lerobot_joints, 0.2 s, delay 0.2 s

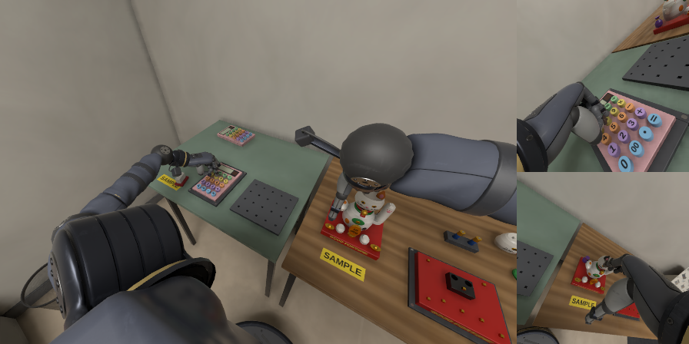R joints 107 5 -90 110 -110 95 -76, 434 86 270, 0 0 -100, 100 0 0, 96, tips 15 -12 123, 21 106 124, 4 106 125, -13 107 122, -28 104 102. L joints 152 128 -142 84 106 -57 -59, 405 569 48, 29 -19 -94, -90 29 -33, 0, tips 21 -44 80, 17 -48 124, 6 -44 75, -10 -40 66, -22 -39 60. Torso joints 685. Base. Camera 112 57 601, 53 49 -69, 67 -74 0
{"right_j1.pos": 106.6, "right_j2.pos": 5.2, "right_j3.pos": -89.6, "right_j4.pos": 110.0, "right_j5.pos": -109.6, "right_j6.pos": 95.5, "right_j7.pos": -76.2, "right_grip.pos": 100, "right_thumb_x.pos": 14.9, "right_thumb_y.pos": -12.0, "right_thumb_z.pos": 123.1, "right_index_x.pos": 21.1, "right_index_y.pos": 105.6, "right_index_z.pos": 124.2, "right_middle_x.pos": 3.9, "right_middle_y.pos": 106.3, "right_middle_z.pos": 125.3, "right_ring_x.pos": -12.6, "right_ring_y.pos": 106.7, "right_ring_z.pos": 121.6, "right_little_x.pos": -28.2, "right_little_y.pos": 104.4, "right_little_z.pos": 102.2, "left_j1.pos": 151.7, "left_j2.pos": 128.1, "left_j3.pos": -141.9, "left_j4.pos": 84.3, "left_j5.pos": 106.1, "left_j6.pos": -57.4, "left_j7.pos": -59.3, "left_grip.pos": 0, "left_thumb_x.pos": 21.2, "left_thumb_y.pos": -44.0, "left_thumb_z.pos": 80.3, "left_index_x.pos": 17.4, "left_index_y.pos": -48.3, "left_index_z.pos": 124.5, "left_middle_x.pos": 6.0, "left_middle_y.pos": -43.7, "left_middle_z.pos": 74.5, "left_ring_x.pos": -10.3, "left_ring_y.pos": -40.0, "left_ring_z.pos": 66.5, "left_little_x.pos": -22.3, "left_little_y.pos": -38.9, "left_little_z.pos": 59.9, "t1.pos": 685.3, "forward.pos": 0.0, "left.pos": 0.0, "turn_left.pos": 0.0}

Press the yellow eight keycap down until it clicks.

{"right_j1.pos": 106.6, "right_j2.pos": 5.2, "right_j3.pos": -89.6, "right_j4.pos": 110.1, "right_j5.pos": -109.6, "right_j6.pos": 95.5, "right_j7.pos": -76.1, "right_grip.pos": 100, "right_thumb_x.pos": 14.9, "right_thumb_y.pos": -12.0, "right_thumb_z.pos": 123.1, "right_index_x.pos": 21.1, "right_index_y.pos": 105.6, "right_index_z.pos": 124.3, "right_middle_x.pos": 3.9, "right_middle_y.pos": 106.3, "right_middle_z.pos": 125.3, "right_ring_x.pos": -12.6, "right_ring_y.pos": 106.7, "right_ring_z.pos": 121.6, "right_little_x.pos": -28.2, "right_little_y.pos": 104.3, "right_little_z.pos": 102.2, "left_j1.pos": 153.8, "left_j2.pos": 128.2, "left_j3.pos": -143.5, "left_j4.pos": 79.9, "left_j5.pos": 107.3, "left_j6.pos": -58.4, "left_j7.pos": -63.2, "left_grip.pos": 0, "left_thumb_x.pos": 21.1, "left_thumb_y.pos": -44.1, "left_thumb_z.pos": 80.3, "left_index_x.pos": 17.0, "left_index_y.pos": -47.7, "left_index_z.pos": 124.8, "left_middle_x.pos": 6.0, "left_middle_y.pos": -43.7, "left_middle_z.pos": 74.4, "left_ring_x.pos": -10.3, "left_ring_y.pos": -40.0, "left_ring_z.pos": 66.4, "left_little_x.pos": -22.2, "left_little_y.pos": -38.8, "left_little_z.pos": 60.0, "t1.pos": 685.6, "forward.pos": -0.1, "left.pos": 0.0, "turn_left.pos": 0.0}
